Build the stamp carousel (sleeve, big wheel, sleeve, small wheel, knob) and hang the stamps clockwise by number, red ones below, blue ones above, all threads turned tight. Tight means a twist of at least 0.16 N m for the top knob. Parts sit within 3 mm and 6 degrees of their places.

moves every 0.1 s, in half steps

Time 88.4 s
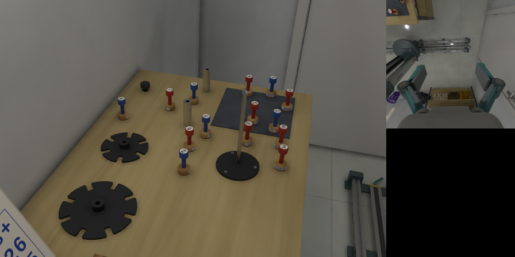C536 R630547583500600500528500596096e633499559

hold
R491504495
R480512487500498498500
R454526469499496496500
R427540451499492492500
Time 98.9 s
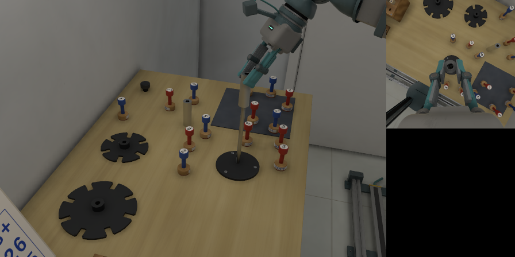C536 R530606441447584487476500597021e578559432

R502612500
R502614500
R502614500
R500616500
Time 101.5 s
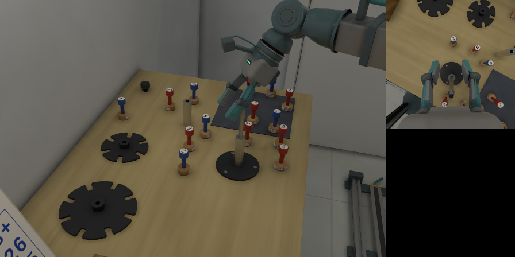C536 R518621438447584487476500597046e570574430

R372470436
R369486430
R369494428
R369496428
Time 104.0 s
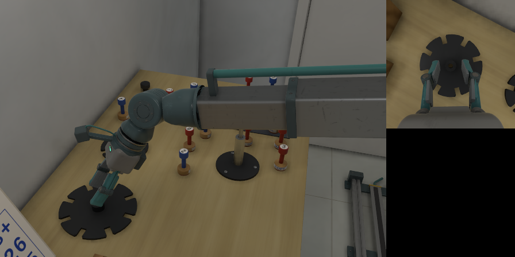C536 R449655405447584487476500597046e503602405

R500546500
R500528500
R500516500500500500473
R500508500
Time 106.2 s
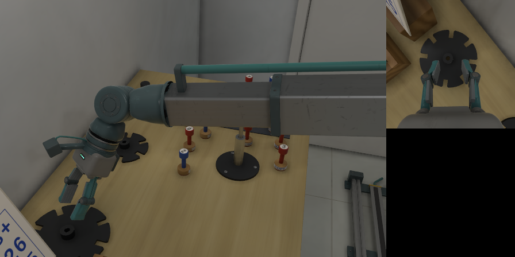C536 R439649390457584466438500578045e489598403

R479484469500474500500
R487490482
hold
hold
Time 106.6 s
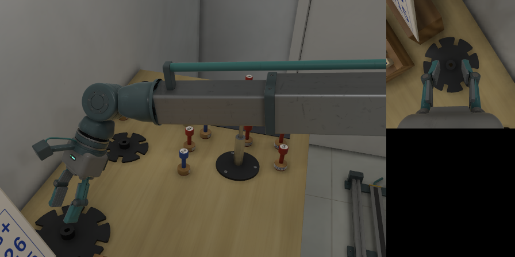C536 R437648387461584463431500572046e484596402

hold
hold
R500522500
R498542498
R498562498
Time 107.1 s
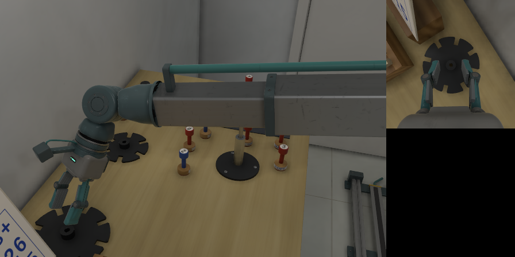C536 R437649386461584463431500572045e484598402

R498566498
R500558498
R500544500
R500528500
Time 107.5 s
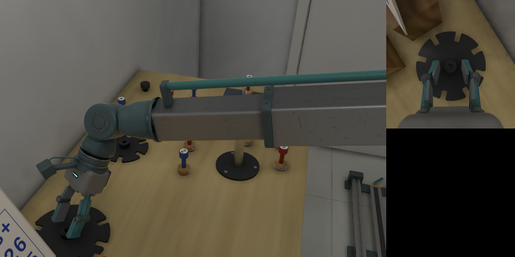C536 R437659386461584462431500572046e483606402

R500516500500500500473
R500508500
hold
R500504500
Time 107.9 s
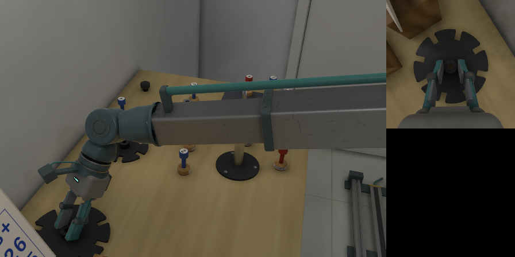C536 R437661386460584462431500572026e483608402

hold
hold
hold
R500502500500500500490
hold
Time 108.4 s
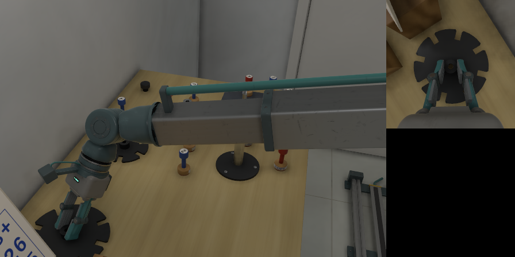C536 R437661386460584462431500572026e483608402

hold
R502488502
R509472505
R529448518
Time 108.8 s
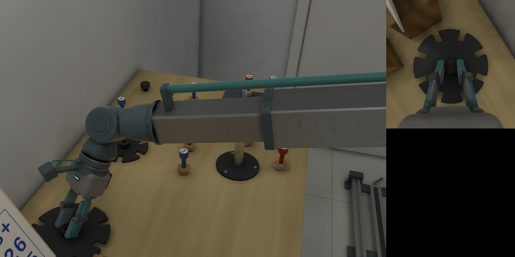C536 R437660386460584462431500572025e484607402

R554432532
R578422546
R592420556
R599418559
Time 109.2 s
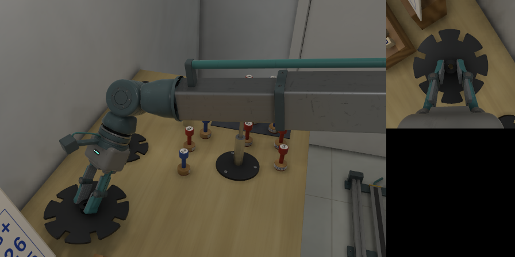C536 R447649392460584463431500572025e493597407

R603420560
R603420560
R603420562
R603420562
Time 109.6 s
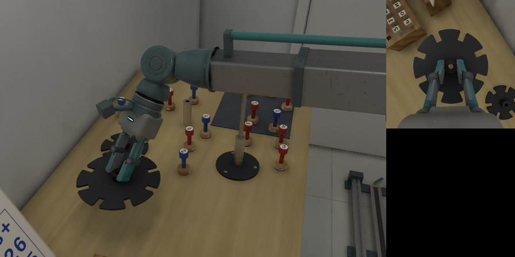C536 R465635403460584462431499572025e509586415

R601418561
R601420561
R603420560
R603420560
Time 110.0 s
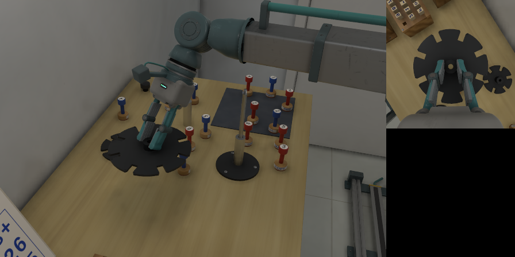C536 R481622413460584462431500572025e524575422

R603420562
R603418562
R603420562
R603422562
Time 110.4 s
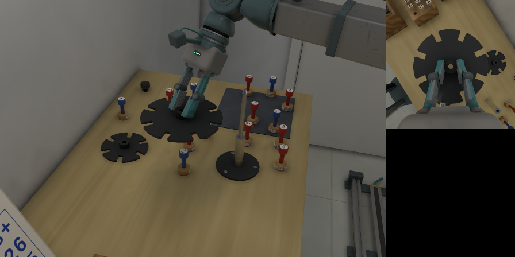C536 R497610423460584463431500572025e539565430

R605428562
R610442565
R616458566
R618482566
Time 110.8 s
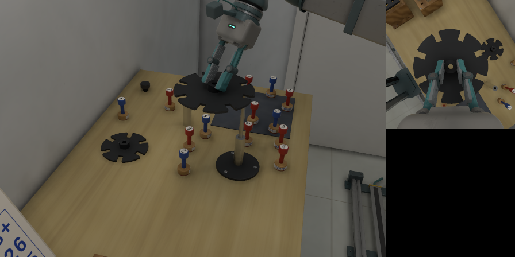C536 R514601433460584462431499572025e554557438

R613502563
R593514552
R569518537
R540514522
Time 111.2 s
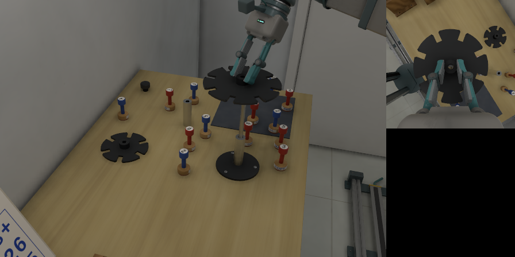C536 R527602440460584462431500572025e568557445

hold
hold
hold
hold
R500508500
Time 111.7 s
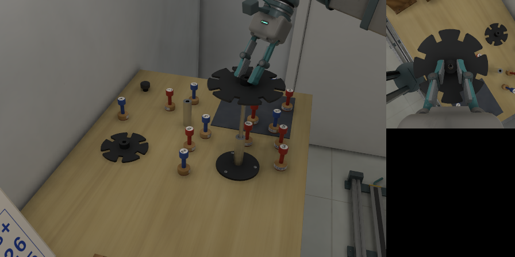C536 R530603442460584462431500572025e570558445

R500516500
R500524500
R500528500
R500536500
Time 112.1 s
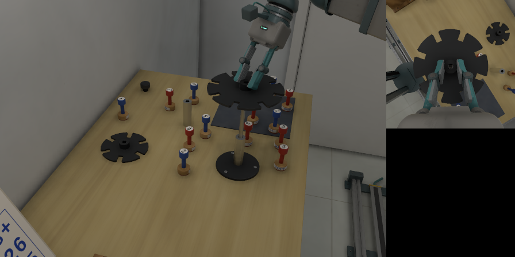C536 R530606442460584462431500572025e570561445

R500546500
R500564500
R500584500
R500600500
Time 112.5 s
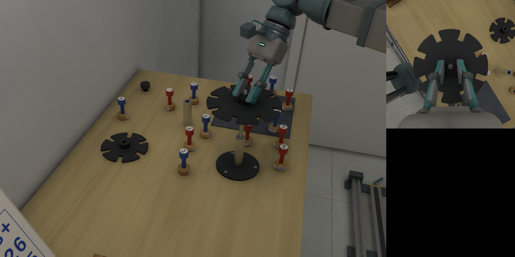C536 R530617442460584462431500572025e570568445

R500606500
R500604500
R500596500
R500576502
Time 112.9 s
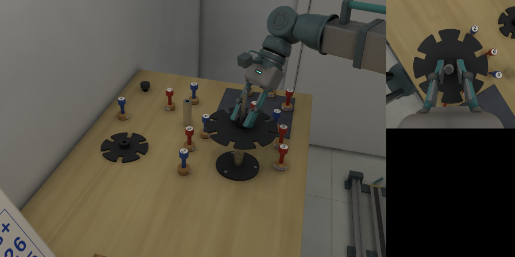C536 R530633442460584462431500572025e570582445

R500552502
R500530502
R500514500500500498517
hold
